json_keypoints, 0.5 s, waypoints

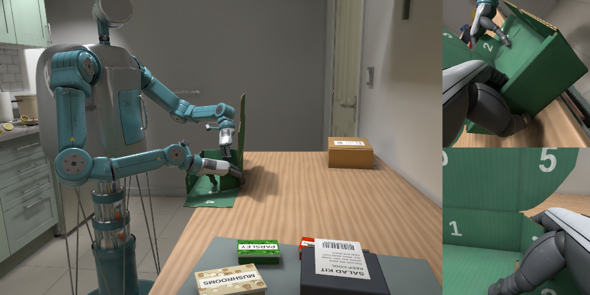R 487 -125 875, 29 61 -73, 96 -23 18, 83, tips 16 -2 125, 21 96 125, 4 96 125. L 471 100 878, 15 -3 -99, -3 100 -3, 22, tips 15 -32 123, 20 -69 125, 4 -70 125. Base. Camera 585 -1217 1230, -10 97 -21, 99 10 -4
{"right": {"points": [452.3, -198.8, 963.2, 437.6, -113.0, 865.7, 536.4, -137.1, 884.4], "thumb": [16.2, -2.4, 124.5], "index": [20.8, 95.9, 125.1], "middle": [3.9, 96.4, 125.4]}, "left": {"points": [452.4, 103.9, 996.6, 470.3, 121.5, 877.4, 471.7, 79.4, 878.8], "thumb": [14.6, -32.1, 122.5], "index": [20.5, -69.0, 125.1], "middle": [4.1, -69.6, 125.0]}, "base": [0.0, 0.0, 0.000]}

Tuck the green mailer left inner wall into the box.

{"right": {"points": [449.2, -197.3, 953.2, 436.1, -113.8, 853.4, 535.2, -137.9, 874.5], "thumb": [1.2, -3.5, 122.6], "index": [21.0, 94.7, 126.1], "middle": [3.9, 96.5, 125.4]}, "left": {"points": [452.6, 130.4, 989.6, 472.3, 114.4, 871.9, 472.9, 94.9, 876.3], "thumb": [17.7, -50.6, 117.0], "index": [20.9, -52.8, 121.1], "middle": [4.1, -59.7, 122.2]}, "base": [0.0, -0.5, 0.000]}
